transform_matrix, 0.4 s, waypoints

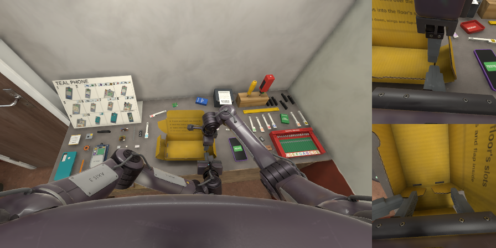R 478 -106 872, 1 0 -100, 100 -2 1, 67. L 404 -110 872, 83 -2 -56, -2 -100 1, 0. Base. Head 0 57. Camera 123 -1 1613, 54 0 -84, 0 -100 0
right matrix: 0.018 1.000 0.012 0.478 1.000 -0.018 -0.001 -0.106 -0.001 0.012 -1.000 0.872; gripper: 0.067
left matrix: 0.561 -0.018 0.828 0.404 -0.006 -1.000 -0.018 -0.110 0.828 0.005 -0.561 0.872; gripper: 0.000
base: 0.000 0.000 0.000
head: 0.000 1.000

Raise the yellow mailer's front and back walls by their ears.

right matrix: 0.017 1.000 -0.002 0.470 1.000 -0.017 -0.001 -0.107 -0.001 -0.002 -1.000 0.869
left matrix: 0.573 -0.020 0.819 0.405 -0.014 -1.000 -0.014 -0.107 0.819 -0.004 -0.573 0.865
head: 0.002 1.000
